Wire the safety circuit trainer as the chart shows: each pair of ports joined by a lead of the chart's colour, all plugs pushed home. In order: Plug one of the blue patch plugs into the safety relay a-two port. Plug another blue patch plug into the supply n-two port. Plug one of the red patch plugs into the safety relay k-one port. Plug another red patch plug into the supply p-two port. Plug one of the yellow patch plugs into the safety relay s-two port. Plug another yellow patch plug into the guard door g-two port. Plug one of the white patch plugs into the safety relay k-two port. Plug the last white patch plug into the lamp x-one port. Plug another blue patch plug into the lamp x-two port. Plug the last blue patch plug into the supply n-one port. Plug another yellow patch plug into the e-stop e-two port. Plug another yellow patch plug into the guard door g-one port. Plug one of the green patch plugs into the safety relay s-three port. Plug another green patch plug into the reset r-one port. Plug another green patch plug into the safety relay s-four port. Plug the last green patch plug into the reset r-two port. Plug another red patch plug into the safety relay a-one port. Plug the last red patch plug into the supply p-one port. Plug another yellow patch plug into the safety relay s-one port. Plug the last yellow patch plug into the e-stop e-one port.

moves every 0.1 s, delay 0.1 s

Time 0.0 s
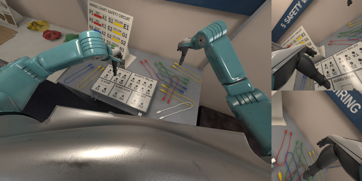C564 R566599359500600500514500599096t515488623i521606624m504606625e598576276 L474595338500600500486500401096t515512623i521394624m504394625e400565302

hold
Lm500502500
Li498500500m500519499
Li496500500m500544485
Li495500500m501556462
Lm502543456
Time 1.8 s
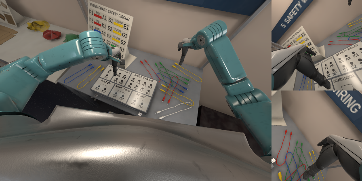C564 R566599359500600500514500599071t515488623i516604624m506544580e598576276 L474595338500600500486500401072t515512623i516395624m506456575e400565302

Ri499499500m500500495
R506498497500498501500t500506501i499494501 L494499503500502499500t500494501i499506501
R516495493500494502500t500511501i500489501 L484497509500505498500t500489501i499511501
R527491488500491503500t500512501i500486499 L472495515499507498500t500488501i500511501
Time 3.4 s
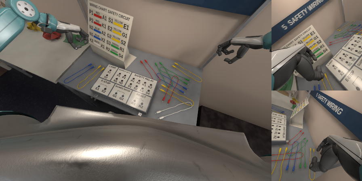C564 R609585340484598494463500593013t517526606i518564607m506544573e623563255 L424585365514599490440500420013t517473606i518435607m506456574e376548285

R501500500500500500500t501503500m500500501 L494499503t500498501m500500501
R500500500t501504500 L499500501500501501500
Rt500505498i501494498m500500498 Lt500497500m500499500
Rt500501500i500500501m501500500 Lt501494498i501507498m500500498
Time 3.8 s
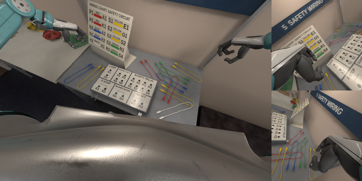C564 R609585339484598494463500593010t518529606i518564608m506544574e623563255 L421585366514598489438500422012t517473607i518435608m506457575e378548286

Ri500501500m500500501 Lt501498500i500501500m500500499
Rt500499501m500500501 Li500499500
L499500495500503500500t500501501m500500501
L498500488500507500500
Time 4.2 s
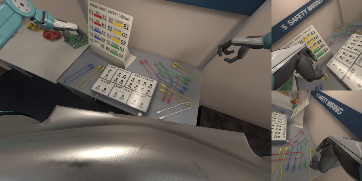C564 R609585339484598494463500593009t518530606i518564607m506543574e623563255 L421585366513599489438500422009t518470607i518437607m506457573e378548287

L497500480500512500500
L497500473500517500500
L496500470500519500500
L496500470499519500500
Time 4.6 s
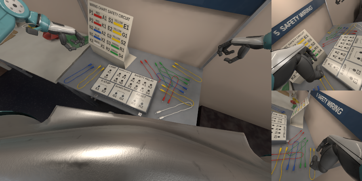C564 R609585339484598494463500593009t518530606i518564607m506544574e623563255 L420585357511599487423500436009t518470607i518436607m506457574e375547283

L497500474499516499500
L498500482500512499500
L498500489500507500500
L499500495499503500500
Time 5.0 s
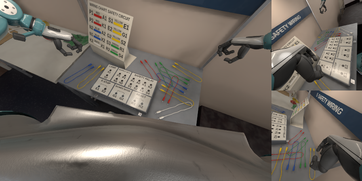C564 R609585339484598494463500593009t518530606i518564607m506544574e623563255 L418585347508599485412501453009t518470607i518436607m506457574e372545278

hold
hold
hold
B504504495
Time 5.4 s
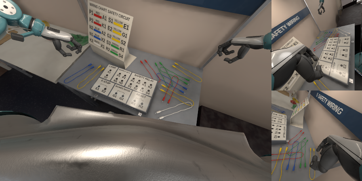C564 R609585339484598494463500593009t518530606i518564607m506544574e623563255 L418585346508598484411500454009t518470607i518436607m506457574e372545278

B513513485
B523523474
B527527470
B522522474
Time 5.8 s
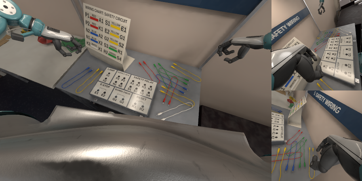C564 R609585340484598494463500593009t518530606i518564607m506543574e624563255 L418585346508598484411500454009t518470607i518436607m506457574e373545275

B511511486
hold
B499499500
B501500499
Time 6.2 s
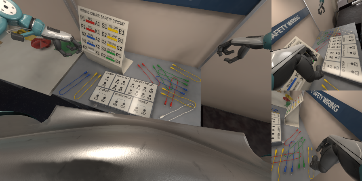C564 R609585339484598494463500593009t518530606i518564607m506543574e622563255 L418585346508598484411500454009t518470607i518436607m506457574e372545279

B502502498
B503503497
B504504496
B504504496
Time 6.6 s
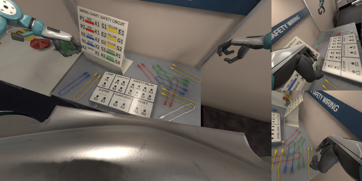C564 R609585339484598494463500593009t518530606i518564607m506543574e623563255 L418585346508598484411500454009t518470607i518436607m506457574e372545277

B504505495
B505505494
L500500500 B506506493
B506506493
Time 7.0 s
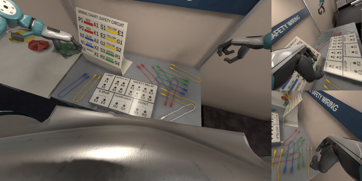C564 R609585339484598494463500593009t518530606i518564607m506543574e623563255 L418585346508598484411500454009t518470607i518436607m506457574e372545277

B506506493
B506507493
B507507492
B507507491
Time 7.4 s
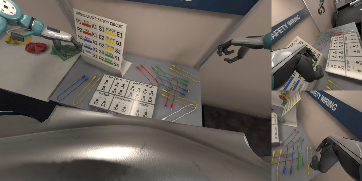C564 R609585339484598494463500593009t518530606i518564607m506543574e623563255 L418585346508598484411500454009t518470607i518436607m506457574e372545277

B507507491
B507508492
B507508492
B507507491
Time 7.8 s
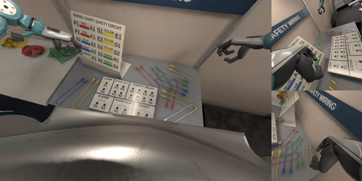C564 R609585339484598494463500593009t518530606i518564607m506543574e623563255 L418585346508598484411500454009t518470607i518436607m506457574e372545278

B508507491
B508507492
B507507492
B506507492
